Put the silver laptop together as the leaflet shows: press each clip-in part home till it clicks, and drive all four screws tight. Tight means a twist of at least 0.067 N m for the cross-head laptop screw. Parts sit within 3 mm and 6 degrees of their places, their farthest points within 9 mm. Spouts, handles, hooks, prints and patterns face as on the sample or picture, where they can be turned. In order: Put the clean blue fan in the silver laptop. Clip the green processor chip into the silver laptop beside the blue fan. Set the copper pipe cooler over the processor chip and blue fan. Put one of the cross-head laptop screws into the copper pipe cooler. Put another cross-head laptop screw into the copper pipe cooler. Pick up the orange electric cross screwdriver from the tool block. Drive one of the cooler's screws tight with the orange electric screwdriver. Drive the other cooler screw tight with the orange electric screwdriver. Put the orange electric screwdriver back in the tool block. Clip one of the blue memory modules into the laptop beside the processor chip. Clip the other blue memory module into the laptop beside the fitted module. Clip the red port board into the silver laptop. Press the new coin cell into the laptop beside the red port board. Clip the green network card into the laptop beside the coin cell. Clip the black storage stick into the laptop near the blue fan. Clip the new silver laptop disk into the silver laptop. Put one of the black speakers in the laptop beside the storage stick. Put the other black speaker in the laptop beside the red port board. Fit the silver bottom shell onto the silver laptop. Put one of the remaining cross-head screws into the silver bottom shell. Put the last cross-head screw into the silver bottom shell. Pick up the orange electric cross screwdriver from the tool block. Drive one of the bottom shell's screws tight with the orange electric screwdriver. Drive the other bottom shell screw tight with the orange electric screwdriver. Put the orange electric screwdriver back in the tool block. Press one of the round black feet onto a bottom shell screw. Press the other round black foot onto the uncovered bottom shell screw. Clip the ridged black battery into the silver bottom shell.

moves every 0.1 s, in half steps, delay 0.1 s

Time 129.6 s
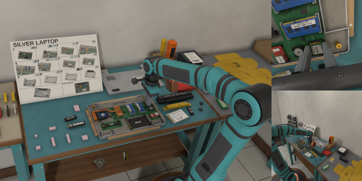C538 R539748536500600500464500593026

hold
hold
hold
hold
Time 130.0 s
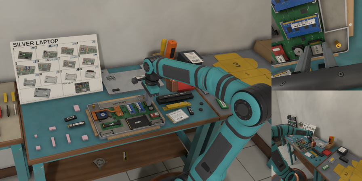C538 R539748536500600500464500593026

R499500498
R499502498500500500510
R499502498500500500506
hold
hold
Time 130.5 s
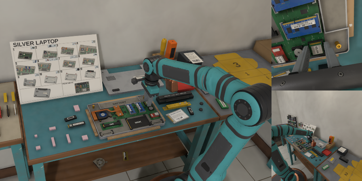C538 R539748536500600500464500593032

R502496499
R502486499
R502476499
hold
hold
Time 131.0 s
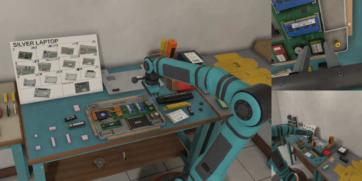C538 R539746536500600500464500593032

R504498498
R504500498500500500468
hold
hold
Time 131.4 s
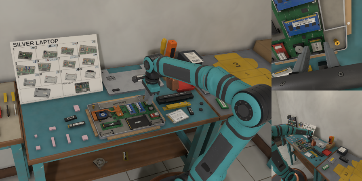C538 R539745536500600500464500593010

R499498498
R499500498
R499506498
R501516497
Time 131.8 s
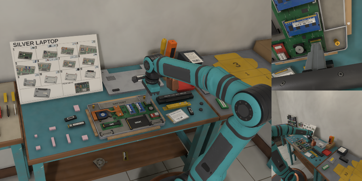C538 R539746536500600500464500593000

R502534499
R502546499
R502546499
hold
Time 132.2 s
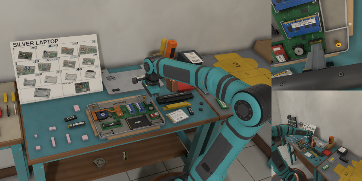C538 R539747536500600500464499593000

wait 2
R500520500
R500496500
R500468500
R494442496
